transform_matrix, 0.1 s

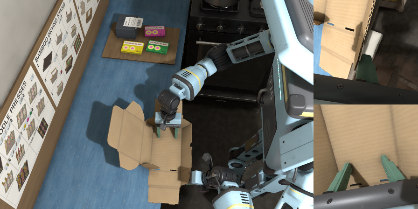R 443 0 817, -2 26 -97, 99 10 0, 65. L 326 201 812, 54 -13 -83, -84 -12 -53, 0. Base. Camera 372 657 2048, 10 -55 -83, -99 -16 -1
right matrix: -0.098 0.995 -0.025 0.443 0.961 0.101 0.257 0.000 0.258 0.002 -0.966 0.817; gripper: 0.065
left matrix: 0.030 -0.840 0.542 0.326 -0.985 -0.117 -0.127 0.201 0.170 -0.530 -0.831 0.812; gripper: 0.000
base: 0.000 0.000 0.000

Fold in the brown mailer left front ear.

right matrix: -0.095 0.995 -0.029 0.441 0.963 0.100 0.250 -0.003 0.251 -0.004 -0.968 0.804; gripper: 0.066
left matrix: 0.042 -0.913 0.406 0.351 -0.979 -0.118 -0.165 0.202 0.199 -0.391 -0.899 0.827
